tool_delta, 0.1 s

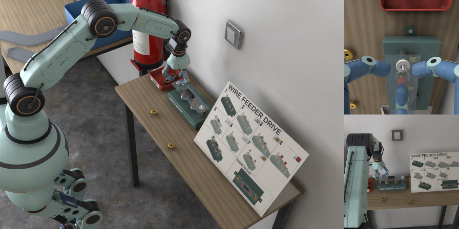R 35 1242 1355, 1 100 -1, 100 -1 4, 32, tips 0 -24 133, 20 12 132, -21 12 132. Base. Camera 1361, 0 73 68, 100 -1 0

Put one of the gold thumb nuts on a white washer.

R491489486500500500499t500500500i500500500m500499500
